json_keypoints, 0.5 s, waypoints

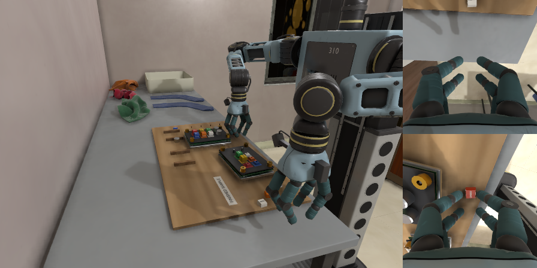R 307 -193 28, -2 6 -100, -97 -25 0, 23, tips 19 -20 131, 19 20 131, -19 19 131, -19 -19 131. L 421 330 91, 0 0 -100, -100 -3 0, 22, tips 19 19 131, 19 -19 131, -19 -19 131, -19 19 131. Base. Camera 693 629 403, -25 -89 -39, -96 27 0
{"right": {"points": [308.6, -201.0, 147.6, 327.5, -187.9, 27.9, 285.7, -198.6, 27.8], "thumb": [18.6, -19.7, 130.9], "index": [18.6, 19.6, 131.0], "middle": [-18.6, 19.3, 131.5], "ring": [-18.6, -19.2, 130.9]}, "left": {"points": [421.5, 329.7, 211.5, 400.0, 329.7, 91.6, 442.3, 330.9, 91.4], "thumb": [18.8, 19.4, 130.8], "index": [18.6, -19.2, 131.3], "middle": [-18.6, -19.4, 131.2], "ring": [-18.6, 19.4, 131.2]}, "base": [0.0, 0.0, 0.000]}

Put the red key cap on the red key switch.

{"right": {"points": [308.5, -201.2, 147.5, 322.9, -189.2, 27.8, 290.1, -197.6, 27.7], "thumb": [18.6, -14.7, 130.9], "index": [18.6, 14.6, 131.0], "middle": [-18.6, 13.3, 131.5], "ring": [-18.6, -15.2, 130.9]}, "left": {"points": [421.4, 328.2, 212.2, 400.1, 328.2, 92.3, 442.0, 329.4, 92.2], "thumb": [18.8, 19.3, 130.8], "index": [18.6, -19.3, 131.2], "middle": [-18.6, -19.1, 131.2], "ring": [-18.6, 19.5, 131.1]}, "base": [0.0, -0.1, 0.000]}
